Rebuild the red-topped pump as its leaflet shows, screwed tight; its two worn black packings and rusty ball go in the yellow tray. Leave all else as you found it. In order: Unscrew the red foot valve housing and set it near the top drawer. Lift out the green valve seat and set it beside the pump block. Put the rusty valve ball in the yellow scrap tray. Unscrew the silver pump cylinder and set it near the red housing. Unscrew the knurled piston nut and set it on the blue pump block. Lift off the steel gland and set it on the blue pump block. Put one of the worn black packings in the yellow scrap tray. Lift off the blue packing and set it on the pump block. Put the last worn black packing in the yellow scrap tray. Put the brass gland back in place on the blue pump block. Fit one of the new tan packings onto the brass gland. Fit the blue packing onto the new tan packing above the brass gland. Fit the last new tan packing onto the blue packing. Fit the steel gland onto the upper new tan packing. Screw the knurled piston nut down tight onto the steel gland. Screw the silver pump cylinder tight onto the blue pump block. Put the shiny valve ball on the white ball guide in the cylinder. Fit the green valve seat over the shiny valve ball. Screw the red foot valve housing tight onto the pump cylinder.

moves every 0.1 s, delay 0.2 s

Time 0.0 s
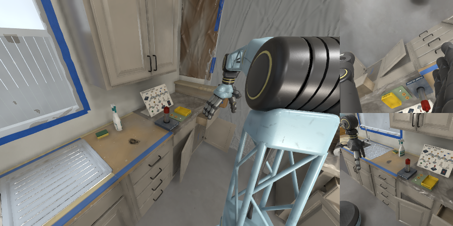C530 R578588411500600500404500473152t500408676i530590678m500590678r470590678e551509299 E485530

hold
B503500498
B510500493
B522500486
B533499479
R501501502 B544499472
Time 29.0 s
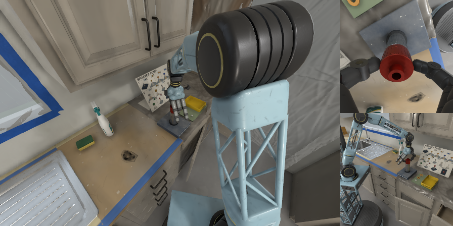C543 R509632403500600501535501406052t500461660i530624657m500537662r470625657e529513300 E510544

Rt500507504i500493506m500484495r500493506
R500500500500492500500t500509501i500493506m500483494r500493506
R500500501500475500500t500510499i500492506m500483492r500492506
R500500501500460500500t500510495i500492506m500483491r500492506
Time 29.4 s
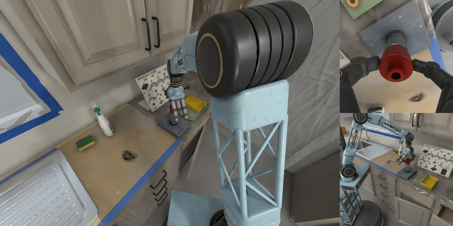C543 R509632403500600501538501408049t500462664i530619662m500535663r470619662e529513300 E510544

R500500500500453500500i500492506r500492505
R500500500500452500500i500492505r500492505
R500499500500452499500i500493505m500484493r500492505
R500499500500452499500i500495503r500492505
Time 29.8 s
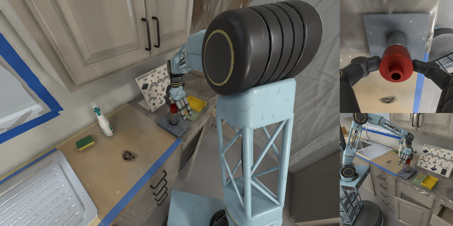C544 R509633403499600501584501445048t500463663i530610669m500534661r470609669e533513301 E510544

R500498500500452500500i500496502r500492505
R501498500500452500500i500499500r500492504
R500498500500452500500i500498501m500485494
R500498500500452500500t500511496i500496502
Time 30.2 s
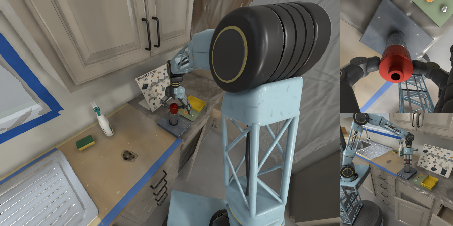C544 R509633403500600501600500509048t500462663i530604672m500534661r470600674e537513303 E510544

R500498500500452500500r500497501
R501498500500452500500
R501498500500453500500i500497501
R501498500500453500500
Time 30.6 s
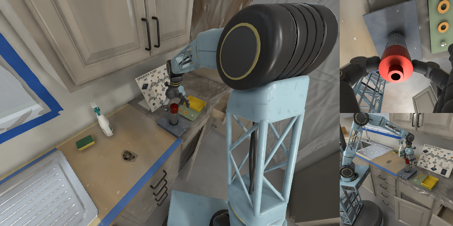C544 R509633403500600500572500569048t500462663i530600674m500534661r470595676e541513304 E510544

R501498500501452500500i500497501m500486495
R501498500501452500500i500496501
R501498500500452500500
R501498500500452500500
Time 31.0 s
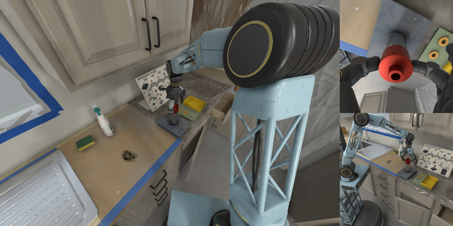C544 R508633403500600501514499599048t500462663i530596676m500534661r470594676e545513305 E510544

R501498500500452500500e514501504
R501498500500453500500
R501498501500453500500
R501498501500452501500
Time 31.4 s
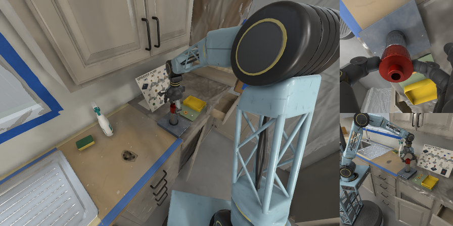C543 R508633403500600500450500587049t500462663i530594676m500534662r470594676e549513307 E510544

R501498501500452501500
R501498501500452500500
R501497501500452500500
R501497501500452500500
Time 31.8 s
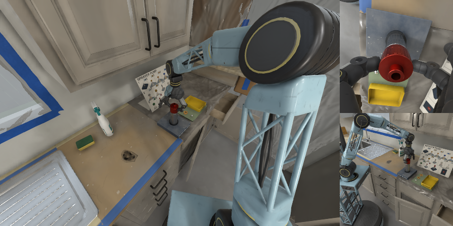C543 R508633403500600500407500537049t500462663i530594676m500534662r470594676e554514309 E510544

R501497501500453501500
R500496501501453500500
R501496501501452500500t500511495m500486495
R500495501500452500500
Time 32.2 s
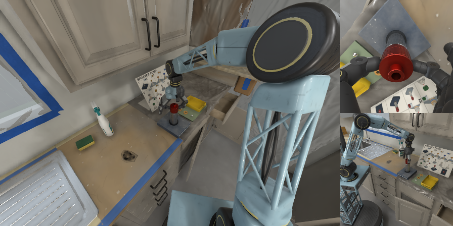C544 R508632403500600500404500472049t500463663i530594676m500535662r470594676e559515310 E510544

R500495501500452500500
R500495500500452500500
R500495500500451500500m500484494
R500496500500451500500
